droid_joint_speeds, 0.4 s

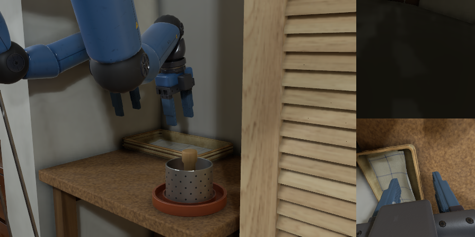R joints -22 21 88 -5 -99 117, 565 -43 138, 19 -2 -98, -98 11 -19, 56. L joints -6 20 89 0 -98 89, 590 164 138, 19 -3 -98, 97 -12 19, 56. Torso joints 804. Base. Camera -269 -640 330, 80 58 -19, 58 -81 -1

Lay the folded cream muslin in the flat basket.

done
